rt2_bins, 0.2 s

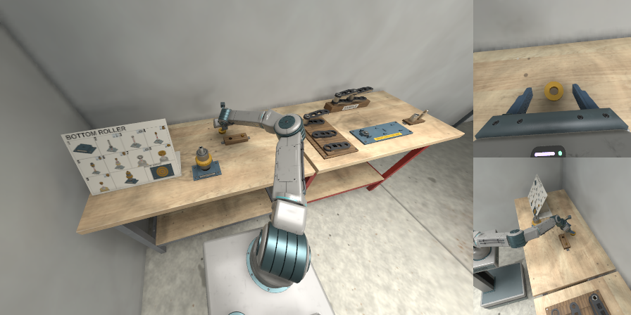R 829 36 71, 68 4 -73, 5 -100 0, 81. Base. Camera 0 132 700, 64 -15 -75, -23 -97 0

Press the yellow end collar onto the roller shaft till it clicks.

0 131 128 122 128 128 126 79 128 128 128
